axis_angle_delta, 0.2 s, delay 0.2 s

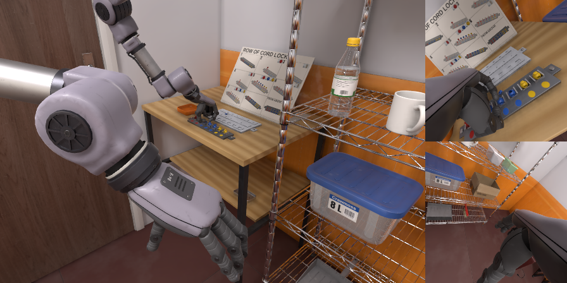R 167 -271 969, 0 0 -100, 100 0 0, 96, tips 15 -12 123, 26 105 124, 5 106 125, -16 106 122, -40 102 103. L 99 499 828, -1 0 -100, -71 -70 0, 3, tips 16 -34 108, 22 -60 109, 5 -43 74, -11 -40 66, -27 -38 59. Base. Camera 219 -541 1273, -8 89 -45, 100 9 -1

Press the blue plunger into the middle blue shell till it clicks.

right position: 0.0 0.0 0.0; thumb: 0.0 0.0 0.0; index: 0.0 0.0 0.0
left position: -0.1 0.1 -0.7; thumb: 0.0 0.0 0.0; index: 0.0 0.0 0.0; middle: 0.0 0.0 0.0; ring: 0.0 0.0 0.0; little: 0.0 0.0 -0.1
base: 0.0 0.0 0.0
